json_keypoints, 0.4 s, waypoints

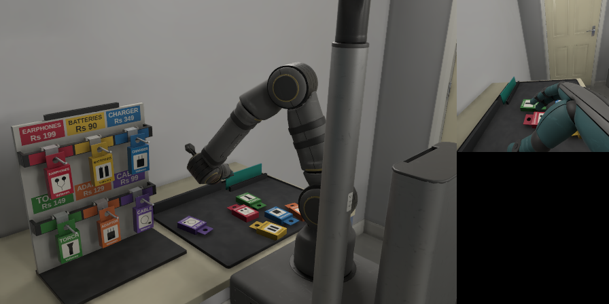R 485 -24 188, 78 -16 -60, -21 -98 -1, 65, tips 13 0 105, 18 78 105, 3 78 106. Base. Camera -415 714 682, 70 -63 -34, -67 -75 0
{"arm": {"points": [391.5, -4.7, 259.9, 494.1, 17.8, 187.8, 476.5, -65.8, 187.3], "thumb": [12.6, 0.1, 104.5], "index": [18.0, 77.9, 105.2], "middle": [3.2, 78.2, 105.5]}, "base": [0.0, 0.0, 0.000]}

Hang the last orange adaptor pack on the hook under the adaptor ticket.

{"arm": {"points": [402.7, -160.5, 238.2, 461.9, -133.9, 128.5, 440.2, -217.1, 130.3], "thumb": [12.7, 0.3, 104.5], "index": [17.9, 78.1, 105.2], "middle": [3.3, 78.4, 105.5]}, "base": [0.0, 0.1, 0.000]}
